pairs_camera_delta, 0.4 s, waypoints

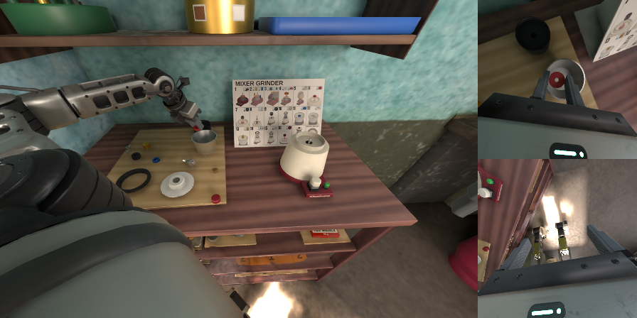R 332 86 172, 0 75 66, 75 44 -50, 110. L -164 -133 622, 25 36 90, 87 33 -37, 30. Head 42 42. Camera 435, 0 -75 -66

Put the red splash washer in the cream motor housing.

R: position x=+0 y=+0 z=+0 rotation rx=+0.0 ry=+0.1 rz=+0.1 | L: position x=+142 y=+10 z=-50 rotation rx=+0.1 ry=+11.8 rz=+9.9 grip=-30 | head pan=-0.1 tilt=+0.0
